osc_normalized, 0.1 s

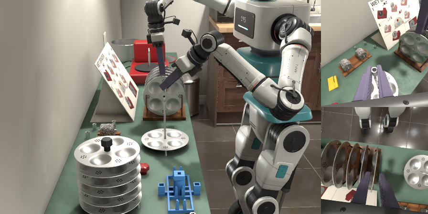R 468 -72 1025, -12 2 -99, 19 98 0, 24. L 503 174 1042, 50 -51 -70, -72 -70 0, 14. Base. Camera 752 1470 1495, -16 -91 -38, -98 18 -2

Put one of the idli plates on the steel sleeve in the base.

[0.000, 0.000, 0.000, 0.000, 0.000, 0.000, 0.63, 0.003, 0.004, -0.029, 0.000, 0.000, 0.000, 0.99, 0.000, 0.000, 0.000]
